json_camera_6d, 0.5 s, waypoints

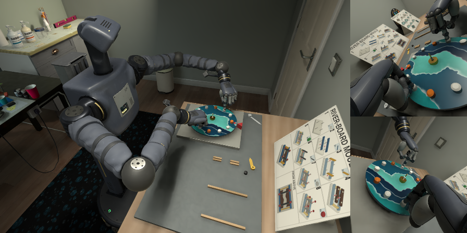R 120 42 976, 28 59 76, 84 -54 10, 0, tips 21 44 80, 17 49 125, 6 44 74, -10 40 66, -22 39 60. L 269 -49 1074, 3 93 37, -17 -36 92, 0, tips 21 -44 80, 17 -47 124, 6 -44 74, -10 -40 66, -22 -39 60. Base. Camera 742, -5 -77 -64
{"right": {"position": [0.120, 0.042, 0.976], "rotation": [-0.467, -0.604, 0.646, 0.838, -0.535, 0.105], "gripper": 0.000, "thumb": [0.021, 0.044, 0.080], "index": [0.017, 0.049, 0.125], "middle": [0.006, 0.044, 0.074], "ring": [-0.010, 0.040, 0.066], "little": [-0.022, 0.039, 0.060]}, "left": {"position": [0.269, -0.049, 1.074], "rotation": [-0.985, 0.094, -0.144, -0.168, -0.363, 0.917], "gripper": 0.000, "thumb": [0.021, -0.044, 0.080], "index": [0.017, -0.047, 0.124], "middle": [0.006, -0.044, 0.074], "ring": [-0.010, -0.040, 0.066], "little": [-0.022, -0.039, 0.060]}, "base": [0.000, 0.000, 0.000]}

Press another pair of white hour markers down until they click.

{"right": {"position": [0.122, 0.065, 0.995], "rotation": [-0.464, -0.608, 0.644, 0.844, -0.524, 0.114], "gripper": 0.000, "thumb": [0.021, 0.045, 0.080], "index": [0.017, 0.048, 0.125], "middle": [0.006, 0.043, 0.074], "ring": [-0.010, 0.040, 0.066], "little": [-0.022, 0.039, 0.060]}, "left": {"position": [0.271, -0.028, 1.092], "rotation": [-0.985, 0.089, -0.148, -0.170, -0.370, 0.913], "gripper": 0.000, "thumb": [0.021, -0.045, 0.080], "index": [0.017, -0.049, 0.125], "middle": [0.006, -0.044, 0.074], "ring": [-0.010, -0.040, 0.066], "little": [-0.022, -0.039, 0.060]}, "base": [0.000, 0.000, 0.000]}
